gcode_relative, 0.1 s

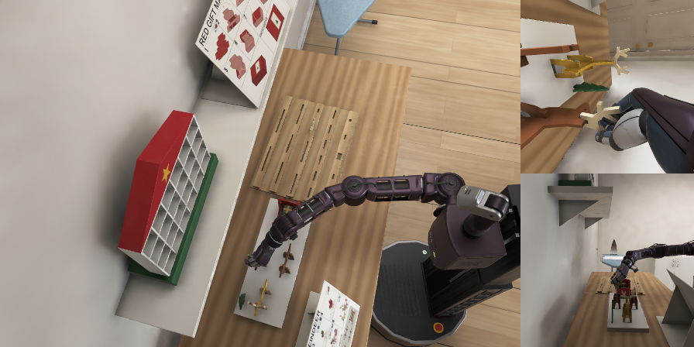R 748 -3 175, 67 -15 -73, 21 98 0, 1, tips 12 32 105, 17 46 106, 2 46 105, -10 58 103, -23 59 92. Base. Camera 603 420 1794, 6 -42 -90, -100 2 -8

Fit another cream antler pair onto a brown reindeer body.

G91 G1 X0.0 Y0.0 Z-0.5 A0.0 B0.0 C0.0 S0.0
